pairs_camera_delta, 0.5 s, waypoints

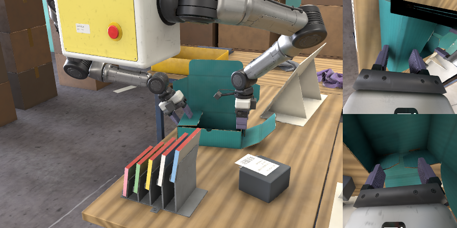R 274 27 1455, 4 91 40, 24 -40 88, 79. L 50 15 1513, 58 79 20, 78 -46 -42, 50. Base. Camera 1535, -3 -92 -40

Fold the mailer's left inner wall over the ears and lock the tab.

R: position x=-1 y=+7 z=+1 rotation rx=-0.4 ry=-0.1 rz=+0.1 grip=+1 | L: position x=+7 y=+16 z=+4 rotation rx=+5.1 ry=-8.8 rz=+19.8
